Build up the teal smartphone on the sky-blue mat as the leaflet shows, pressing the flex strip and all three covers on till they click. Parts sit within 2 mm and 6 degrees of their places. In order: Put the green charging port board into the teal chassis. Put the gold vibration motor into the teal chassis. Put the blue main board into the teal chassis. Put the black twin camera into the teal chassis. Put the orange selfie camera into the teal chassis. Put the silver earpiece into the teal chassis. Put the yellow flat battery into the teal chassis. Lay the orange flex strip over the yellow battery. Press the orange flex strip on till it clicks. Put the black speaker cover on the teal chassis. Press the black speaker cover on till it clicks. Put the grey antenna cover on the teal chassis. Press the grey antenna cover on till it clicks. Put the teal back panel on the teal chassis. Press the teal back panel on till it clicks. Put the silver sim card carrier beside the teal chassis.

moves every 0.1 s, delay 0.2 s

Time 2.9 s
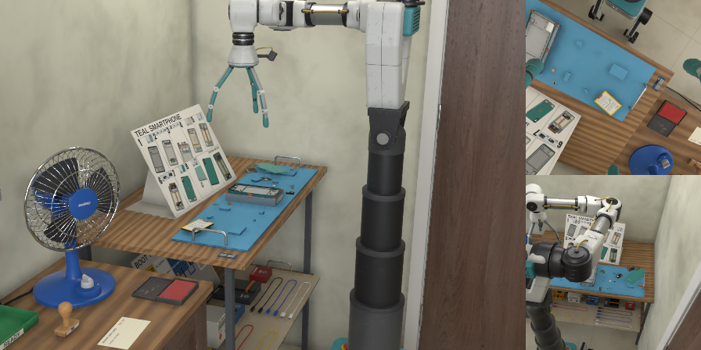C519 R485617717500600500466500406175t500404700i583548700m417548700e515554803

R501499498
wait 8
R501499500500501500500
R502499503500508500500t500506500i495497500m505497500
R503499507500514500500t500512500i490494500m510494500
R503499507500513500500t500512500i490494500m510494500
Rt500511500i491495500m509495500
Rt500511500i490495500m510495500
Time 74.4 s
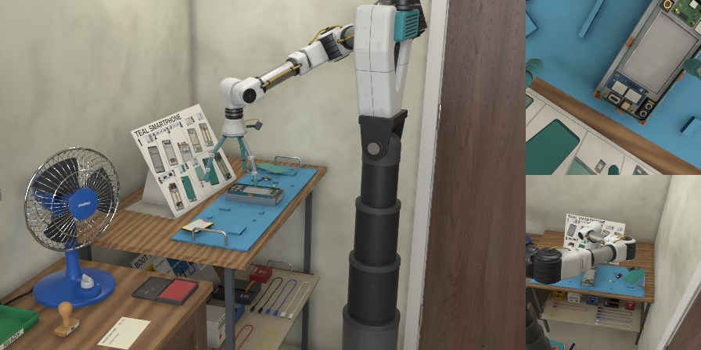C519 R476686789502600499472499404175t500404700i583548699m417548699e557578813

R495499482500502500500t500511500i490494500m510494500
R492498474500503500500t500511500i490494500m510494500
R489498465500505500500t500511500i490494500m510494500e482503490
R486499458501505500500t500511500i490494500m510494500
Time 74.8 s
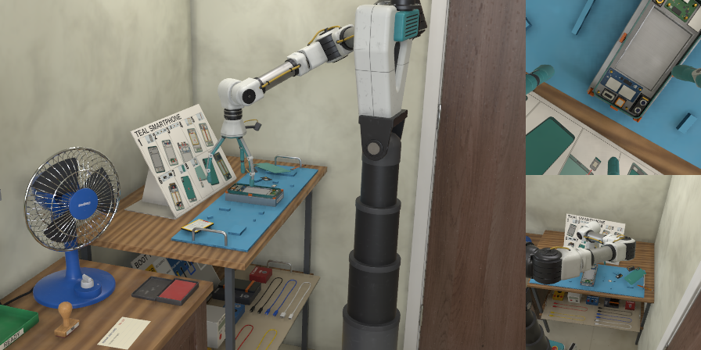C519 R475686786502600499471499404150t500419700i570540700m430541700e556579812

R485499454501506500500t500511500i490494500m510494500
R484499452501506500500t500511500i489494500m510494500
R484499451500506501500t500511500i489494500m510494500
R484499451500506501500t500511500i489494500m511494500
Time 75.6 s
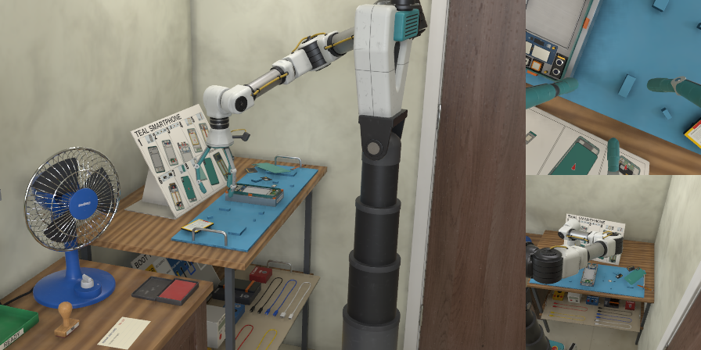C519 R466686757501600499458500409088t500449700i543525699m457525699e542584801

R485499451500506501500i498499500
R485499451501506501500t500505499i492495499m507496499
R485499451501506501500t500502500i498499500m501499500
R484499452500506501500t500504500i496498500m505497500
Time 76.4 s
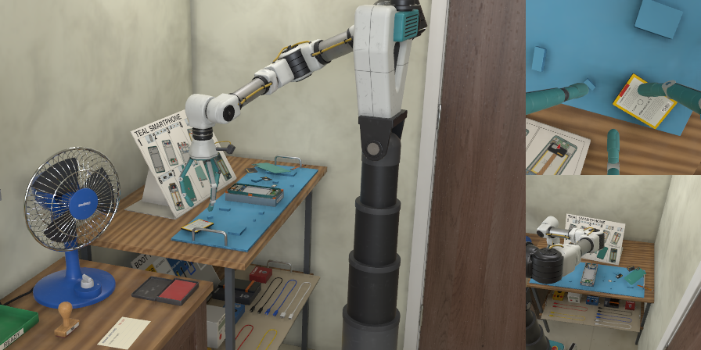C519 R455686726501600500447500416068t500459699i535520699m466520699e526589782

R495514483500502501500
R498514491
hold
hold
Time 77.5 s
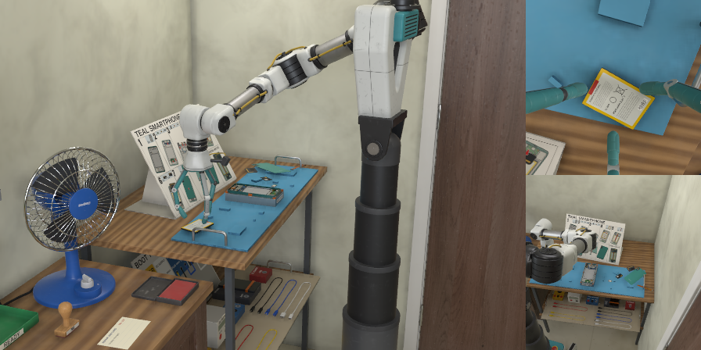C519 R452691717500600500443500418071t500458699i536521699m464520699e521593772

R501505499
R501505499
R501505499
R501506499
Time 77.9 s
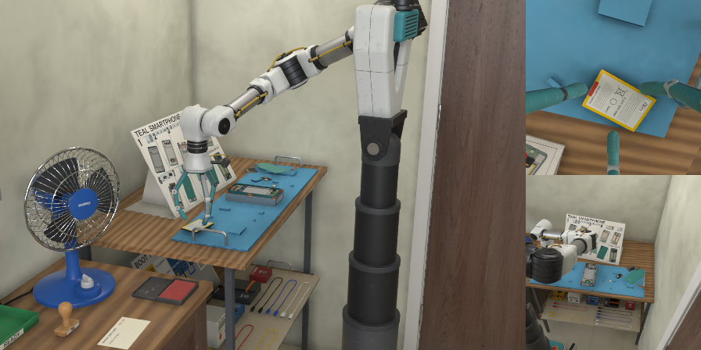C519 R452693717500600500443500418071t500458699i536521699m464520699e522594772

R500506499
R500506498
R500505498
R501504499
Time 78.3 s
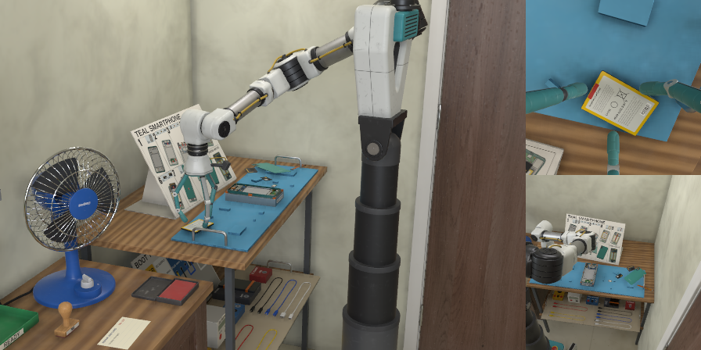C519 R453695717500600500443500418071t500458699i536521699m464520699e522594771

R501502499
hold
hold
Rt500505500i496498500m504498500
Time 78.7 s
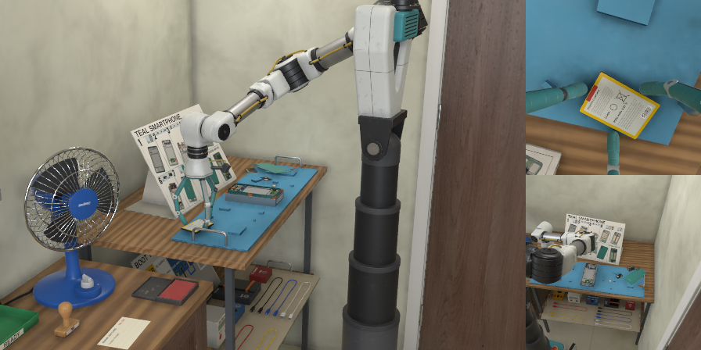C519 R453697717500600500443500418071t500458699i536521699m464520699e522595771

hold
R500499499t500505500i496498500m504498500
Rt500505500i496498500m500500501
Rt500503500m504498500
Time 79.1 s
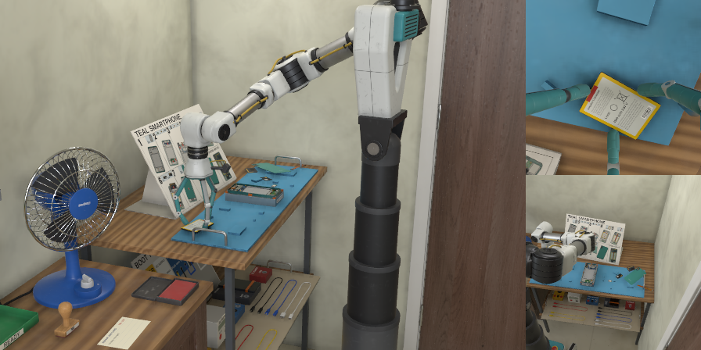C519 R453697717500600500443500418064t500462699i534519699m467519699e522595771

Rt500506499i491495499m510494498
Rm511494498
Rt500507499i490495498m510495498
Rt500506499i490496498m510496498
Rt500505499i489495498m511495498
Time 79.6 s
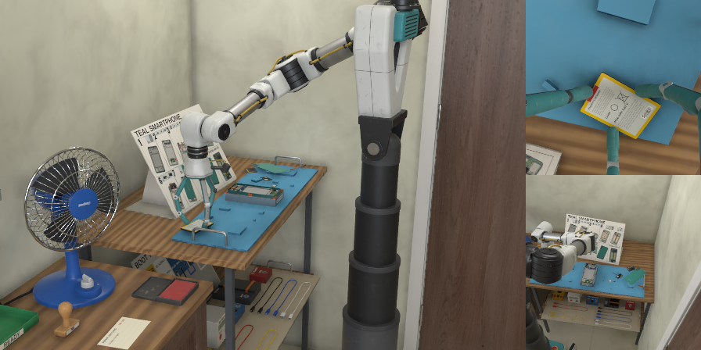C519 R452696717500600500443499418056t500467699i531517699m469517699e522595771

Rt500505499
hold
R501500499
R501496499
R502489500
R504479504501495500500
R509471511500489500500
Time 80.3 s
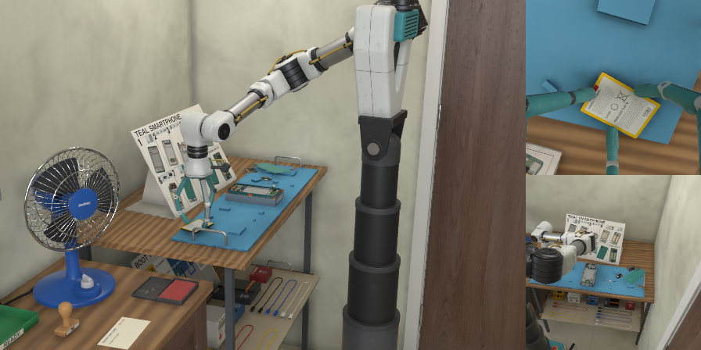C519 R453696717500600500443500418053t500470698i531516699m470516699e522595771

R517473524500477500500e510478533
R525480538500466500500e518476543
R534489551500455499500e527476550
R541495561500447499500e536476554
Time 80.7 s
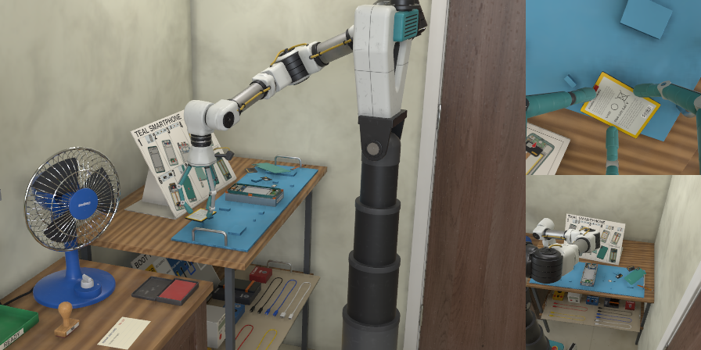C519 R456688722500600500457500410053t500470698i531516699m470516699e523591777

R545498567500443499500e542475554
R547499569500441499500e547474552
R547498569500440500500e549473548
R546499568500440499500e550473543
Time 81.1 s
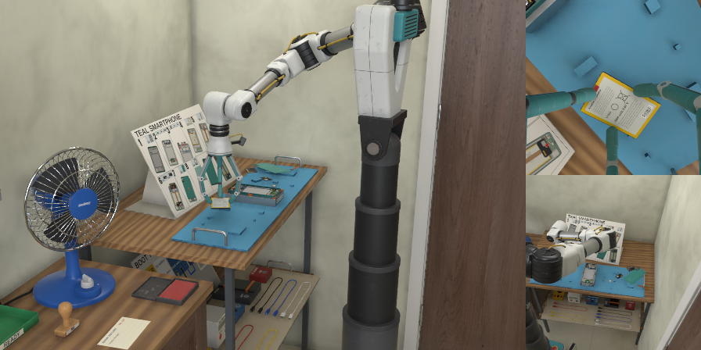C519 R468686743500600500516500401053t500470698i531515699m470516699e534583795

R544498565500442499500e549474537
R540499559500446499500e544476530
R533499548500455499500
R524500536500466499500
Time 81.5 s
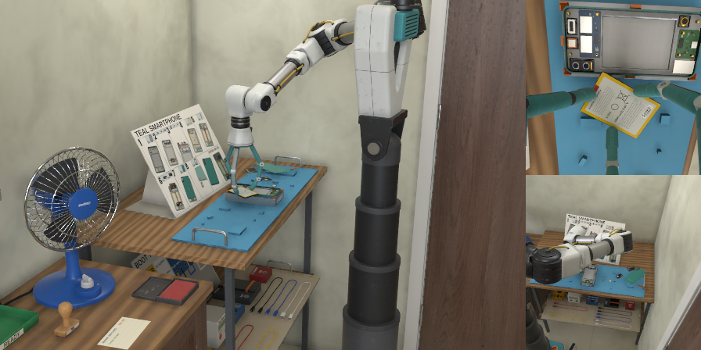C519 R483686766500600500574500433053t500470698i531515699m470516699e550574810

R515503521500479500500
R508506510501489500500
R504505503501495500500
hold
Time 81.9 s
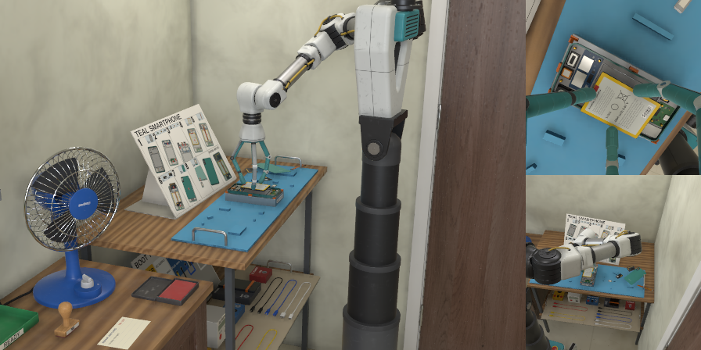C519 R491687778501600499594499465053t500470698i531515699m470516699e560569816

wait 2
R500499499
R500501499
R499502499500500499500
R499503499
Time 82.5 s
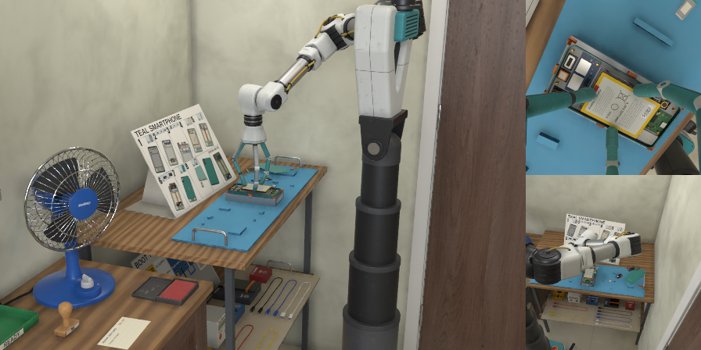C519 R491688779501600500595499467053t500470698i531515699m470516699e560569816

R499504499
R499504499
R500503499
R500502499
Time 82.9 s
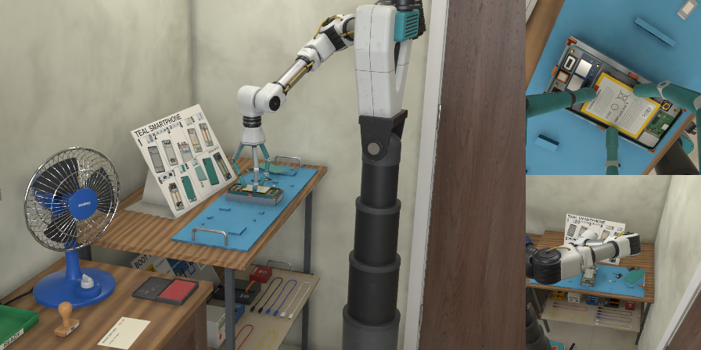C519 R491690779502600500594499467053t500470698i531515699m470516699e559570816

hold
R501499499
hold
hold
